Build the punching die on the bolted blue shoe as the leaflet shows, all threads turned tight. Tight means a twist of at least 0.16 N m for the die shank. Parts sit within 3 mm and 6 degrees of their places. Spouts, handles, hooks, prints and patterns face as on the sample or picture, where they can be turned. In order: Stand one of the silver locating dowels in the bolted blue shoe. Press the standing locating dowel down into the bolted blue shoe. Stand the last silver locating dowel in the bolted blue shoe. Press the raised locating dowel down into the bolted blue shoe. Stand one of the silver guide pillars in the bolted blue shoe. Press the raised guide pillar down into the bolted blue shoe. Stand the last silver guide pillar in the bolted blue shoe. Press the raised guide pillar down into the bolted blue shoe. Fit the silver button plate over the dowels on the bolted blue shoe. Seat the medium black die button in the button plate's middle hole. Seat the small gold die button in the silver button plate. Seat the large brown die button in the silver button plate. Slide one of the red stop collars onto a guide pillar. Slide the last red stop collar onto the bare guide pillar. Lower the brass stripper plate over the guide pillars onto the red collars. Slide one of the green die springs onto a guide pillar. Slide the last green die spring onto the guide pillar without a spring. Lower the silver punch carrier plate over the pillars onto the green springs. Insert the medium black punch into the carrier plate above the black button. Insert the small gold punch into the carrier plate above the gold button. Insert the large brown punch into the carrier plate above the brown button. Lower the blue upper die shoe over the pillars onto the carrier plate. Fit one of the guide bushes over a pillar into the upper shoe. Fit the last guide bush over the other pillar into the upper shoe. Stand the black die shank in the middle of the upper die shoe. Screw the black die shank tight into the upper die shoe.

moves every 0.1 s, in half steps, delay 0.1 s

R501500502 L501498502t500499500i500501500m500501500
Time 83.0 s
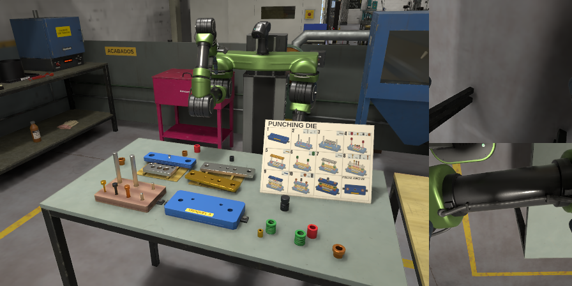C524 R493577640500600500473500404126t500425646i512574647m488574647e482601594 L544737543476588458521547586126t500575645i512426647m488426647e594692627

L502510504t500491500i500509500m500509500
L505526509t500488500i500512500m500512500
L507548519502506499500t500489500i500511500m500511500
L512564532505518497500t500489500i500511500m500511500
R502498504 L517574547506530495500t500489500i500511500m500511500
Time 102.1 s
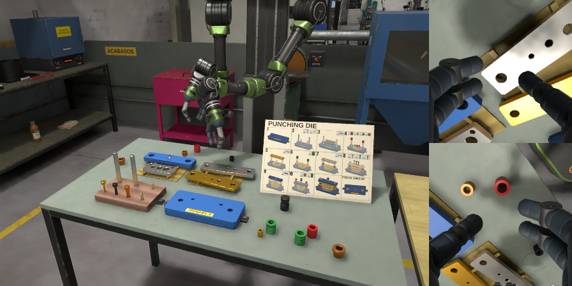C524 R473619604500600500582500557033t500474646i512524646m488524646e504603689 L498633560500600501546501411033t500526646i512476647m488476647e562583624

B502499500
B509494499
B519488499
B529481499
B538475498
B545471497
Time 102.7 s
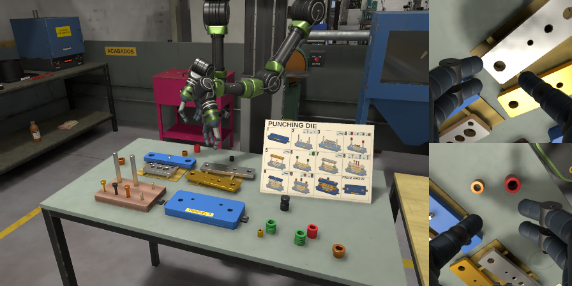C524 R467619599499600500583501556033t500474646i512524646m488524646e497603683 L493632555500600500545500411033t500526646i512476647m488476647e555583618

B550468497
B553466497
R503498503 B554465497
B553465497
B550467497
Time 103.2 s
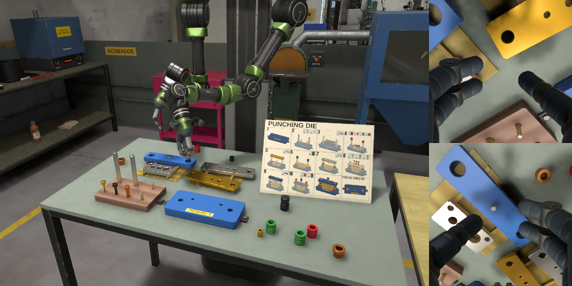C524 R441619578500600500583500555033t500474646i512524646m488524646e473603663 L466633534500600501544501410033t500526646i512476647m488476647e530583597

B546470498
B540475498
B532480498
B522486499
B512492500
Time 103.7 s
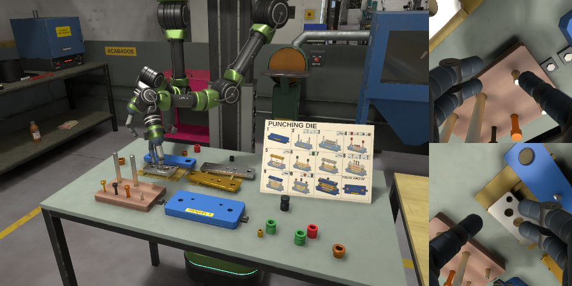C524 R419620561500600500584500555033t500474646i512524646m488524646e452603646 L443633516501600501543501410033t500526646i512476647m488476647e509583580

hold
hold
hold
hold
hold
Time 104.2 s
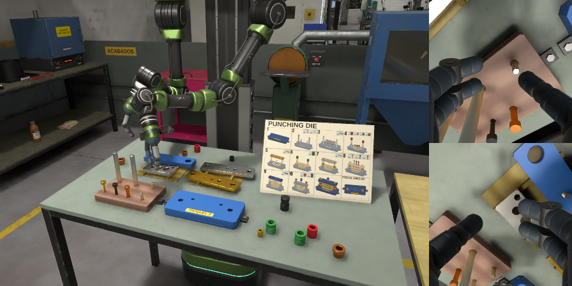C524 R417619559500600500584500555033t500474646i512524646m488524646e450603644 L442632515500600500543500410033t500526646i512476647m488476647e506583577

L496504489504506501500
L496506482509512501500
L493512475515520501500
L491520469519524499500
L490526466522528501500
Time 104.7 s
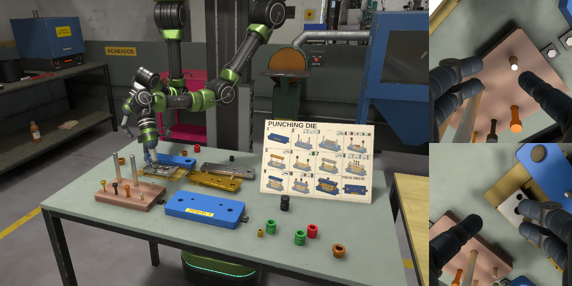C524 R416619559500600500584500555033t500474646i512524646m488524646e450603643 L440634512500600505539504408033t500526646i512476647m488476647e505581575

L490532466522530501500
L490530472519526499500
R503498501 L492524479515520499500
L497514491
L501506497
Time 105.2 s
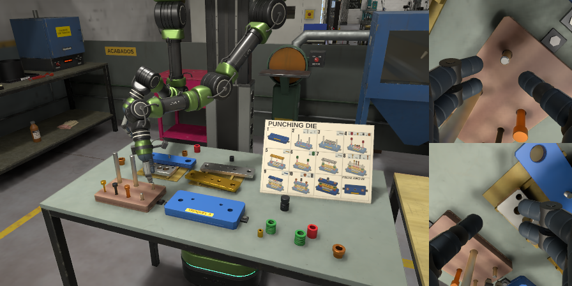C524 R416619559500600500584500555033t500474646i512524646m488524646e450603643 L438640506504598519521518404033t500526646i512476647m488476647e500572566

hold
hold
hold
hold
hold
hold
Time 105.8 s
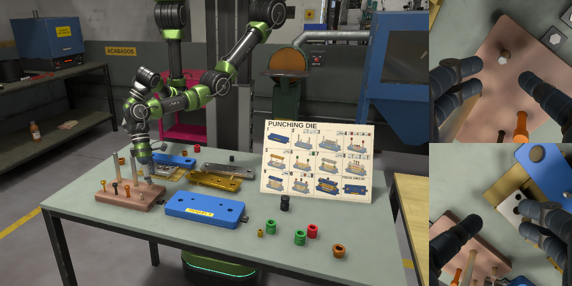C524 R417619559500600500584500555033t500474646i512524646m488524646e450603643 L438641505504598520519519404033t500526646i512476647m488476647e499571565

L503498503
hold
hold
hold
L505508502t500496500i500504500m500504500
L506518504t500495500i500505500m500505500
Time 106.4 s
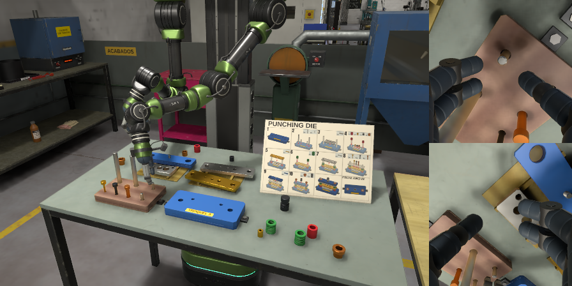C524 R417619559500600500584500555033t500474646i512524646m488524646e450603643 L438641506504598520519519404033t500526646i512476647m488476647e499571565

L508528505t500495500i500505500m500505500
L508532505t500495500i500505500m500505500
L506532504499500503500t500495500i500505500m500505500
L503528503t500495500i500505500m500505500
L503520501t500495500i500505500m500505500
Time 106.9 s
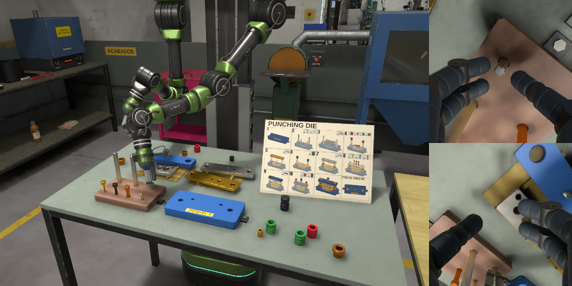C524 R417619559500600500584500555033t500474646i512524646m488524646e450603643 L439647506504598520519519404018t500518646i512483647m488483647e500571565

L503512501t500495500i500505500m500505500
L503506501500500500500t500495500i500505500m500505500
Lt500495500i500505500m500505500
Lt500495500i500505500m500505500
Lt500500499i500500499m500505500
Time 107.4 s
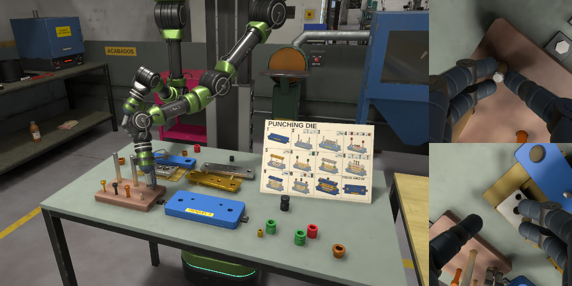C524 R417619559500600500584500555033t500474646i512524646m488524646e450603643 L438650506503598520519519404005t500511646i512489647m488490647e499571564

Lt500499499i500502499m500503500
Lt500491496i500509496m500505497
Lt500482492i500515494m500511494
Lt500477488i500520491m500515492
L503486503t500480489m500511494
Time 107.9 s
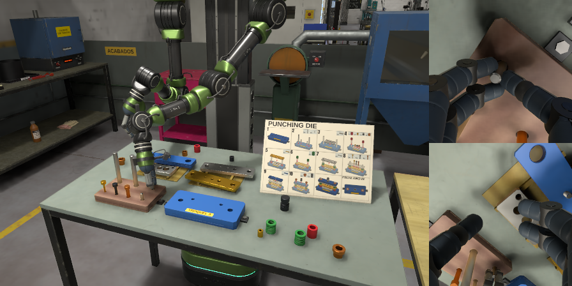C524 R417619559500600500584500555033t500474646i512524646m488524646e450603643 L439650506503598520519519404000t500507644i512489647m488499644e499571564

L503466503t500482490i500522490
L516446496
L538438486
L569442473
L593452462
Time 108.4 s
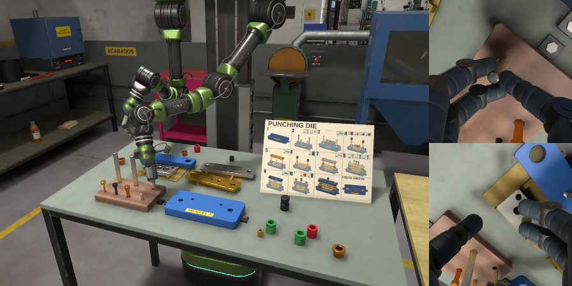C524 R417619559500600500584500555033t500474646i512524646m488524646e450603643 L442642505503598520519519404000t500506644i512489647m488500643e502574566

L611462455
L619472452
L623478451
L622482449
L622486449
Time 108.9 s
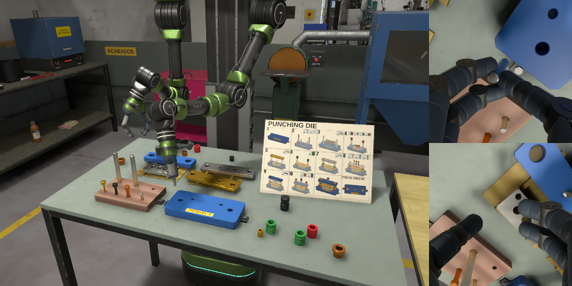C524 R417619559500600500584500555033t500474646i512524646m488524646e450603643 L464635495503598520519519404000t500506644i512489647m488500643e515583566

L622488449t500483491i500523489
L623494451
L620496450
L611502455
L598506460
